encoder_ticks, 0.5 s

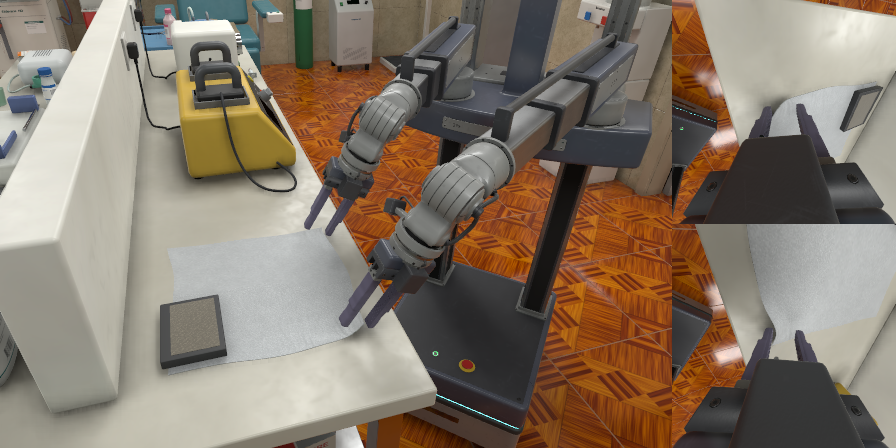R joints -5 50 63 -25 -82 -29, 603 -221 32, 17 -40 -90, 55 -72 43, 32. L joints -10 134 163 21 -74 57, 788 -46 33, 22 -39 -89, 72 -56 42, 36. Torso joints 636. Camera 1272 172 552, -73 -39 -55, -48 88 1
1991,50,63,1765,1114,1719,32,1933,134,163,2292,1211,2693,36,636

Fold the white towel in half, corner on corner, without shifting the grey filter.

1996,43,56,1773,1155,1684,32,1950,161,190,2347,1063,2677,36,636
